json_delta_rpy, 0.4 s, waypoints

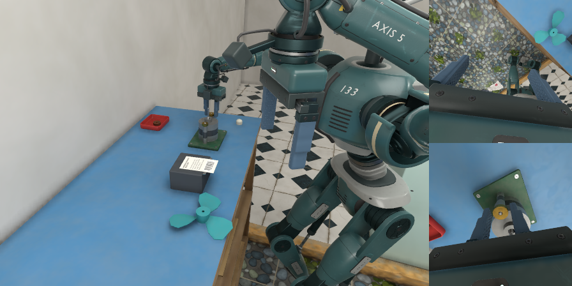R 402 -430 104, 0 0 -100, -78 62 0, 35. L 442 370 415, 0 0 -100, 0 -100 0, 110. Base. Camera 619 746 635, -17 -85 -49, -98 19 1

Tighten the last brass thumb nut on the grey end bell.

{"right": {"position": {"x": -0.3, "y": 0.0, "z": 0.6}, "rotation": {"roll": 0.0, "pitch": 0.0, "yaw": 56.4}, "grip": 0.32}, "left": {"position": {"x": -0.4, "y": -0.6, "z": 0.3}, "rotation": {"roll": 0.0, "pitch": 0.3, "yaw": 0.0}}, "base": {"forward": 0.1, "left": 0.0, "turn_left": 0.0}}
